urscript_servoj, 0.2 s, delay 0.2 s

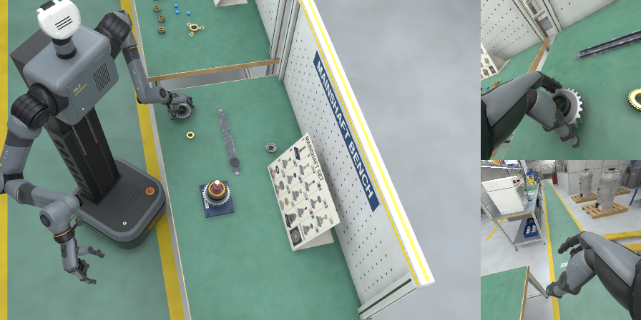R joints -12 40 18 124 19 -74 94, 514 -502 403, 62 25 -74, 29 -95 -8, 48, tips 17 2 124, 28 90 125, 6 44 75, -13 40 66. L joints -37 43 -35 106 -29 -67 134, 231 373 27, 10 -2 -99, -26 -96 -1, 96, tips 17 13 122, 29 -105 124, 6 -107 125, -13 -40 66. Torso joints 861. Base. Camera 1061 -663 1922, -21 44 -87, 85 52 6
servoj([-0.2041, 0.7067, 0.3163, 2.1673, 0.3400, -1.2849, 1.6409]) # right
rq_move(127) # right
set_thumb([0.017, 0.002, 0.124]) # right
set_index([0.028, 0.090, 0.125]) # right
set_middle([0.006, 0.044, 0.075]) # right
set_ring([-0.013, 0.040, 0.066]) # right
servoj([-0.6507, 0.7434, -0.6059, 1.8527, -0.5088, -1.1697, 2.3304]) # left
rq_move(0) # left
set_thumb([0.017, 0.013, 0.122]) # left
set_index([0.029, -0.105, 0.124]) # left
set_middle([0.006, -0.107, 0.125]) # left
set_ring([-0.013, -0.040, 0.066]) # left
set_torso([0.861])
set_base([0.000, 0.000, 0.0000])

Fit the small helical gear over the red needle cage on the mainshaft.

set_index([0.027, 0.091, 0.125]) # right
set_ring([-0.013, 0.041, 0.066]) # right
servoj([-0.6502, 0.7478, -0.5993, 1.8501, -0.5020, -1.1628, 2.3275]) # left
rq_move(1) # left
set_index([0.029, -0.106, 0.124]) # left
set_base([0.000, 0.000, 0.0003])
